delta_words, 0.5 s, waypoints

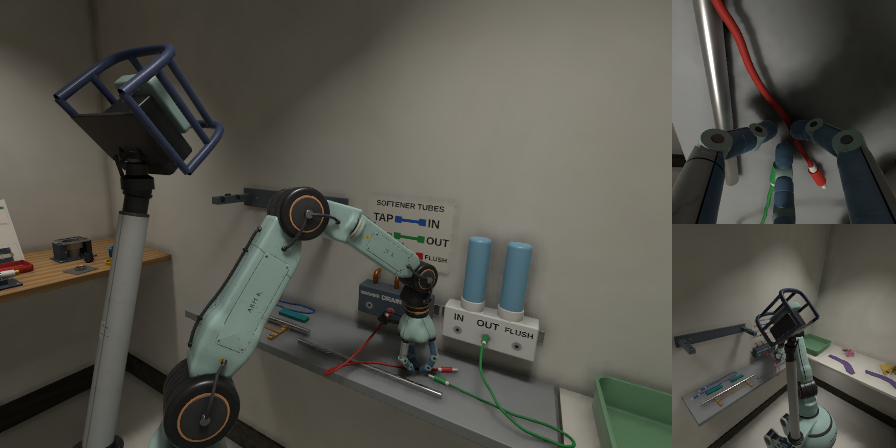R 227 521 768, 8 100 0, 83 -7 56, 16, tips 0 -16 146, 14 8 146, -13 8 146. Base. Camera 542, 1 19 98, 100 -4 0

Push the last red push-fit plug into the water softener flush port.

R right 6 up 15 away 4 cw 1 open 10t500495500i504502500m495503500 B500500500
